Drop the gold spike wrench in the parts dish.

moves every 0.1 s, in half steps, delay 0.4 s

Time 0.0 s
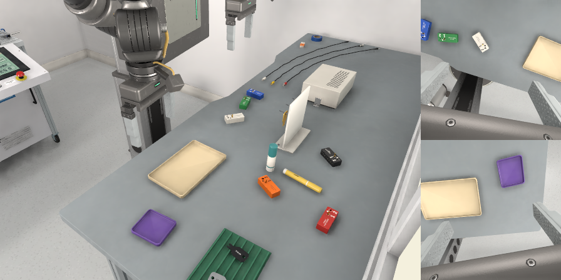C538 R466600385500600500451500413110e409512401 L520587479500600500450500413110e538498539

hold
R503508502500500496500
R508522502502500488500
R514538503504498477500
R524552507506496469495
R533560512506494465500
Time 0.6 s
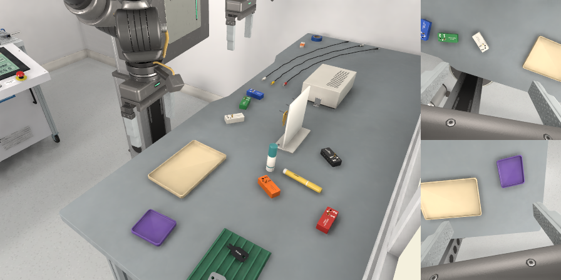C538 R467600385501600500451500413110e409512401 L520587479500600500450500413110e538498539

R539558516506494462490
R547554522504492461500
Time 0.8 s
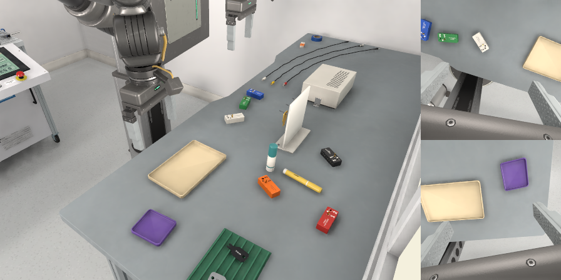C538 R468603385506600501451504413110e407515400 L520587479500600500450500413110e538498539

R551550527503492463494e458618485
R557548530501492462500e472604493
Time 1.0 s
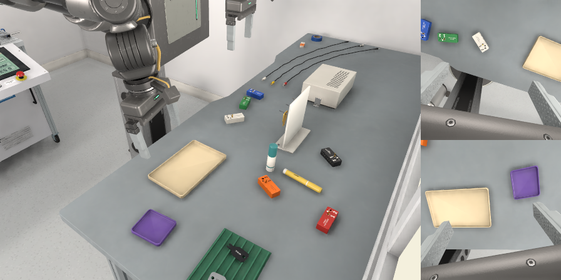C538 R471609386518598504453512412105e400523397 L520587479500600500450500413110e538498539

R564546534501492462495e483568497
R570544542498492462500e496554495
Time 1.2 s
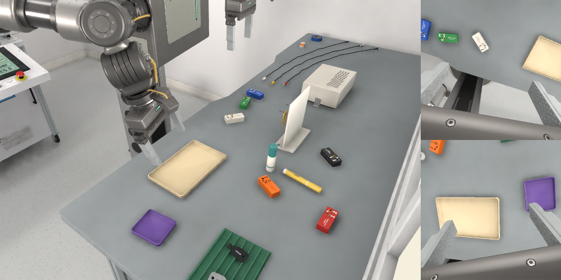C538 R475615388532595506458520412100e394535394 L520587479500600500450500413110e538498539

R575542550496494463494
R581538560494496462500
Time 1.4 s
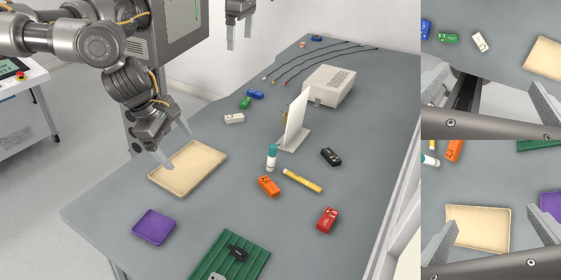C538 R481621391544589509464526411094e390548393 L520587479500600500450500413110e538498539

R582536565492498466495
R580528569490502469500
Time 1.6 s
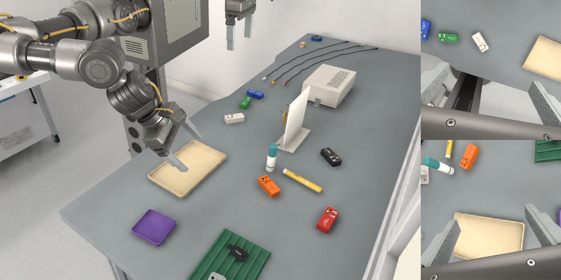C538 R487626394556582510471531410089e388556392 L520587479500600500450500413110e538498539

R580524573489504475494
R576516576486508480500
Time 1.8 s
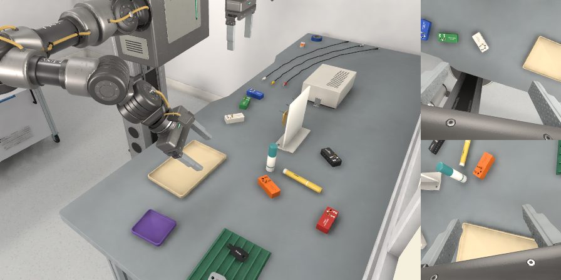C538 R496630400566574510477533409083e388563391 L520587479500600500450500413110e538498539

R576510580485510482495
R571506582485514487500
